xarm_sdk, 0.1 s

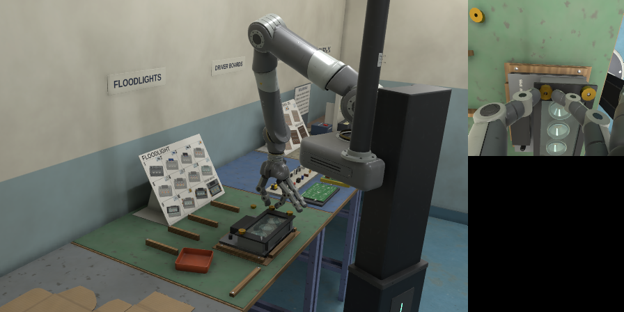R 448 -15 112, 0 -1 -100, -92 -40 1, 16, tips 0 -21 176, 30 120 161, 0 19 178, -30 125 157. Base. Camera -789 1114 830, 76 -57 -31, -59 -81 4
arm.set_servo_cartesian([448.0, -15.3, 112.0, 179.7, -0.3, -66.7])
arm.set_gripper_position(91)
arm.move_thumb(0.0, -20.8, 175.7)
arm.move_index(30.3, 120.1, 161.1)
arm.move_middle(0.0, 18.8, 178.2)
arm.move_ring(-30.3, 124.6, 156.7)
base.move(0.0, 0.0, 0.0)

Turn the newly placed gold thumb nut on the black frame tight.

arm.set_servo_cartesian([447.7, -16.6, 112.9, 179.7, -0.3, -41.7])
arm.set_gripper_position(93)
arm.move_thumb(0.0, -20.4, 175.9)
arm.move_index(30.3, 124.3, 157.0)
arm.move_middle(0.0, 19.0, 178.2)
arm.move_ring(-30.3, 125.2, 156.7)
